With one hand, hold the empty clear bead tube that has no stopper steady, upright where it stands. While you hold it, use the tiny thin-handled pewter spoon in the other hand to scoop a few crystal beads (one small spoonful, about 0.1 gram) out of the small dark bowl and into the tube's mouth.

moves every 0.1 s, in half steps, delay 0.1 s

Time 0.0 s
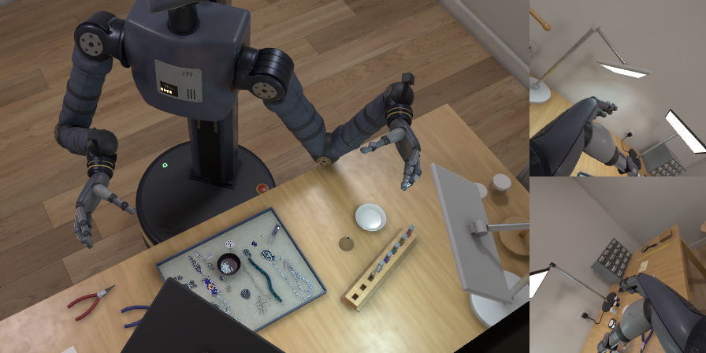C559 R422813405564508423423505436096t515488623i521606624m504606625r487607622l472604602e373863503 L578788434431499428428501569096t515512623i521394624m504394625r487393622l472396602e556860493

hold
R500494500 L500494500
R500482500e500482500 L500480500e500482500
R500466500e501464502 L500466500e498464501
R501454502e499456498 L501454502e502456499
R501452502e500458494 L499452502e506456498
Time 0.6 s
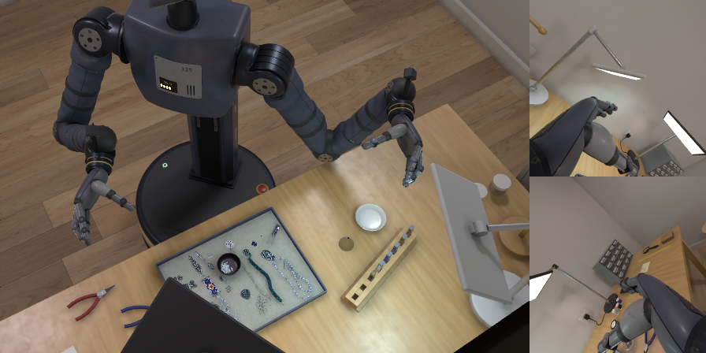C559 R422807405564508423423505436096t515488623i521606624m504606625r487607622l472604602e373859503 L578782433431499428428501569096t515512623i521394624m504394625r487393622l472396602e557856493

R500454500e501460496 L500454500e504458501
R499458498e500460500 L499460498e501460502
R500464500e499460504 L500466500e494462502
R500478500e499468511 L500478500e488472501
L500492500
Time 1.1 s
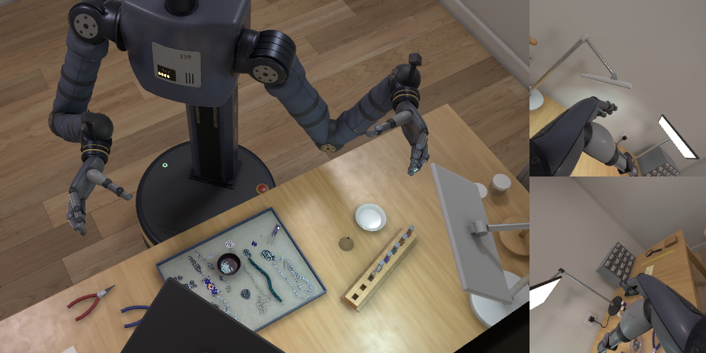C559 R422795405564508423423505436096t515488623i521606624m504606625r487607622l472604602e373845503 L578770433431499427427501569096t515512623i521394624m504394625r487393622l472396602e556843493

hold
R500500500
hold
hold
hold
Li498500500m500512501r500507501l500501500
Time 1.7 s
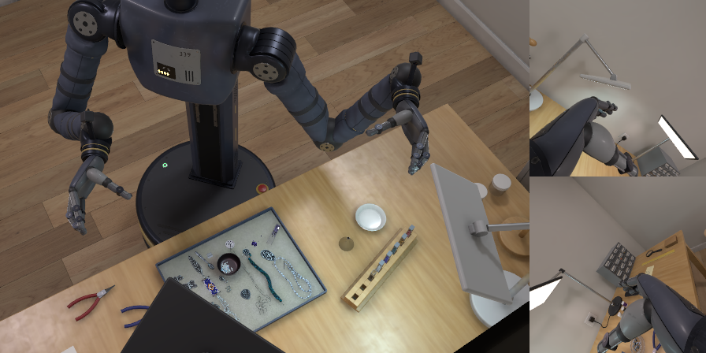C559 R422795405564508423423505436096t515488623i521606624m504606625r487607622l472604602e373845503 L578770433431499427427501569096t515512623i521394624m504394625r487393622l472396602e556843493

Li496500500m500543488r500533498l502518507
Li495500500m501558464r502561474l505549500
Lm502542455r502553453l507562474
Li498500500m502518467r504528453l505541454
Lm501504487r502506474l503514463
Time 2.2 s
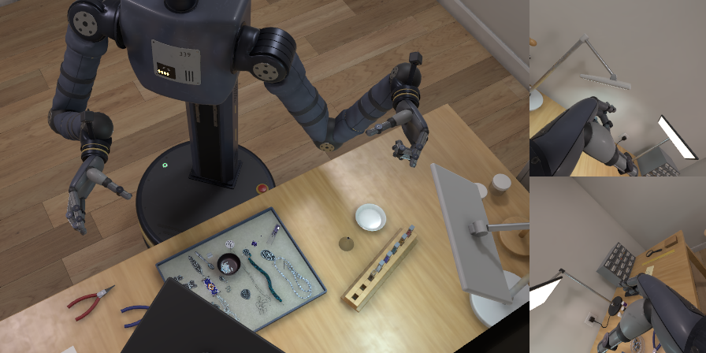C559 R422795405564508423423505436096t515488623i521606624m504606625r487607622l472604602e373845503 L578770433431499427427501569071t515512623i516396624m506455582r490459578l478462579e556843493

Lm500501493r500501492l500499483
Lr500499495l501499493
Rm500499500 Lm500500497
Ri498500500m500488501r500494501l500499500 Lr500500498l500500498
Ri496500500m500457488r500467498l502482507 Lr500500499
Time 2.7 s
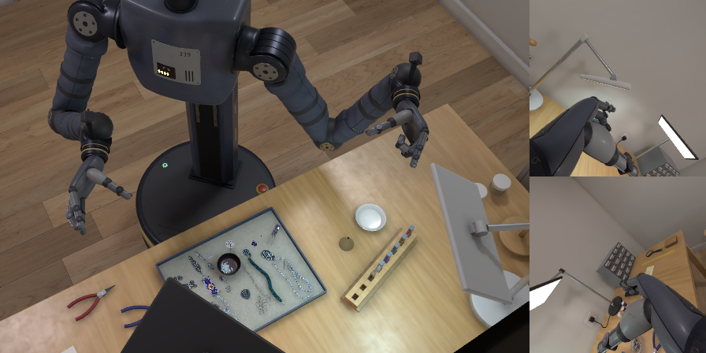C559 R422795405564508423423505436096t515488623i521606624m504603626r487605622l472604602e373845503 L578770433431499427427501569072t515512623i515394624m506456575r490460567l479461560e556843493

Ri495500500m501443464r502439474l505451500
Rm502458455r502447453l507438474
Ri498500500m502482467r504472453l505458452
Rm501496487l503486463
Rm500498493r500499492l500502484
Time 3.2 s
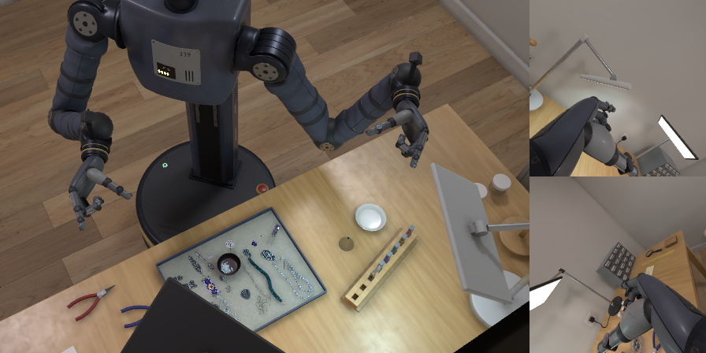C559 R422795405564508423423505436071t515488623i516605624m506544580r490540574l478537570e373845503 L578770433431499427427501569072t515512623i515394624m506456575r490460566l478461560e556843493

Rm500500495r500500498l500501496
Rm500500497r500500498l500501497 L499504498502498499500t500493502i500507502
Rr500501496l501500497 L500512494504494501500t500488502i500511502
Rr500500498 L503522487506486500500t500489501i500512501
Rr500500498 L506534478510478499500t500490500i500511500
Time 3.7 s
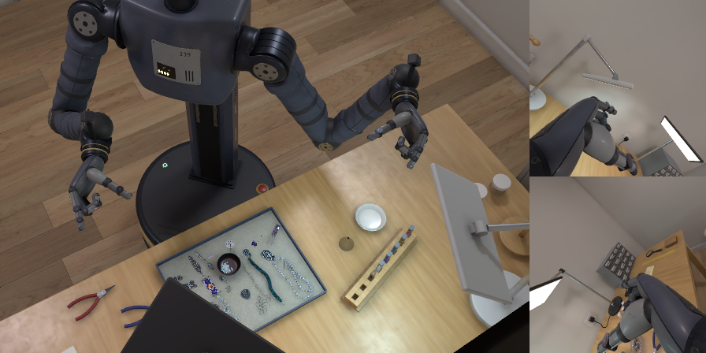C559 R422795405564508423423505436072t515488623i515606624m506543574r490540567l479539560e373845503 L579772432434501425425499566058t515503625i515404626m506456575r490460566l478461560e555844494

L507544471515474500500t500492499i500510499
L506550467515472502500t500490500i500511500
L506552467515470502500t500489500i500512500
L504552468517468502500t500489500i500512500
L502552468519468501500t500490500i500512500
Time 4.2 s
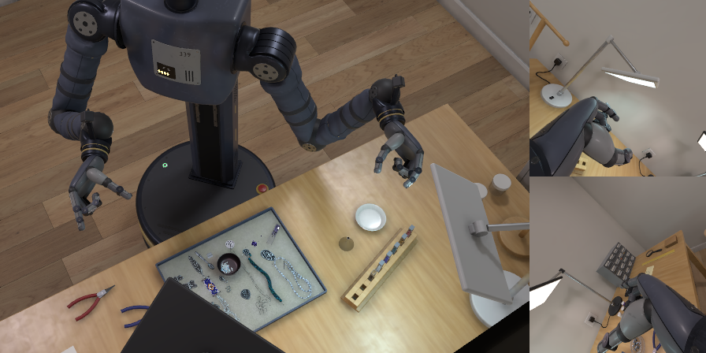C559 R422795405564508423423505436072t515488623i515606624m506543574r490540566l479539559e373845503 L581786423455512411411491544033t515488625i515422626m506456575r490460566l478461560e546848497

L502552470516468500500t500491500i500512500
L501552473516468500500t500491500i500505500
L499552473517470502500t500493500i500502500
L498552476517470502500t500493498i500509498m500500499r500500499l500500499
L496552476517468502500t500498500i500503500m500500499r499500500l501500500
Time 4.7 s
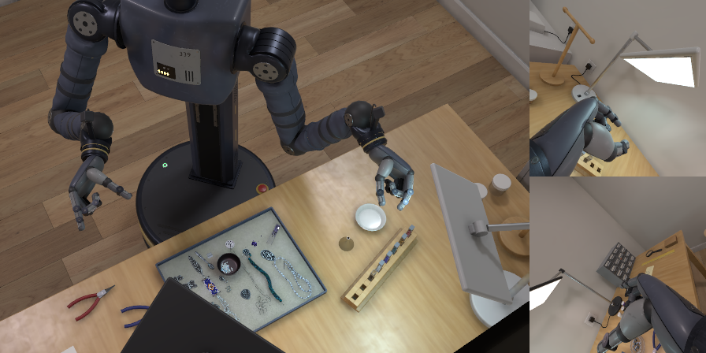C559 R422795405564508423423505436072t515488623i515606624m506543574r490540566l479539559e373845503 L582801415483526405402485514014t515474625i516434626m506457574r490460566l478461560e534853495

L494552477517468502500t500495499i500505499r499500500e454508482
L494552477517468502500t501486496i502511496m500500498r500500498l500500498e475504501
L492552479516468500500t499500500i500499500m500500501r501500500l500500501e495502512
L491552484518470499500t500504502i499494502l500500501e505500511
L491552484517470502500r500500501e514498505
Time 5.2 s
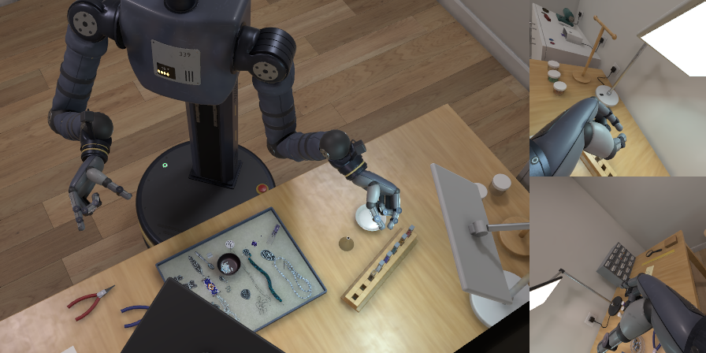C559 R422795405564508423423505436072t515488623i515606624m506543574r490540566l479539559e373845503 L581816409511541410403485482002t515467623i516442624m506457574r490460565l479461559e525854494

L489552482517468502500t500502501e520496497
L488552485517468502500e525494491
L486552487517470502500e529492484
L486552487517470502500e518494474
L484552488517470502500e494498464
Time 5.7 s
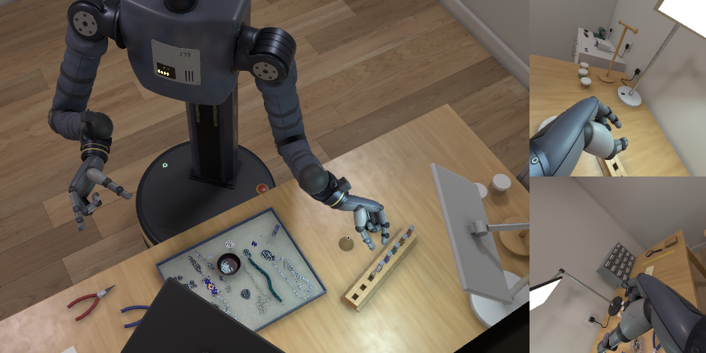C559 R422795405564508423423505436072t515488623i515606624m506543574r490540566l479539559e373845503 L579832405535555424413489452009t515471625i515437626m506456575r490460566l479461560e531853493

L482550488517470502500
L481548491517472502500
L483542492515476500500
L486536495511480501500
L491526496509484502500
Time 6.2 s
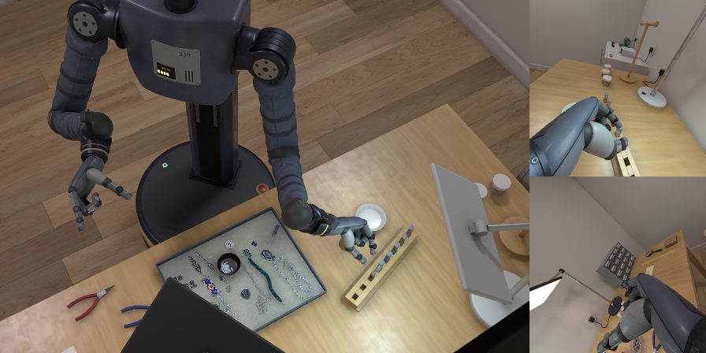C559 R422795405564508423423505436072t515488623i515606624m506543574r490540566l479539559e373845503 L575845404553565445429498430009t515471625i515437626m506456575r490460566l479461560e525853483

L495516497506490500500
L498510499
L498504501500498500500
hold
hold
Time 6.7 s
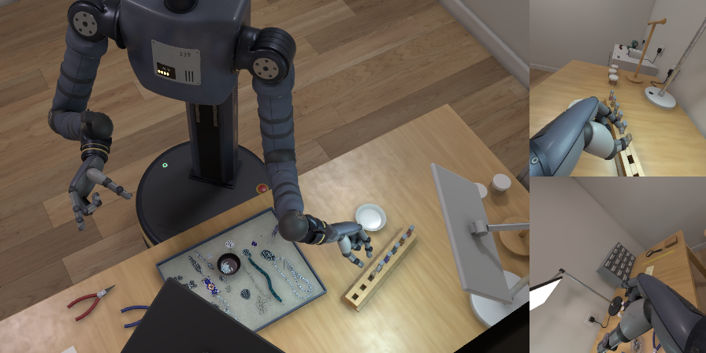C559 R422795405564508423423505436072t515488623i515606624m506543574r490540566l479539559e373845503 L574848403556567451434500425009t515471625i515437626m506456575r490460566l479461560e522852479

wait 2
L504516499
L508530498501500502500
L511536495e506500509
L512534492e509500504
L514528490
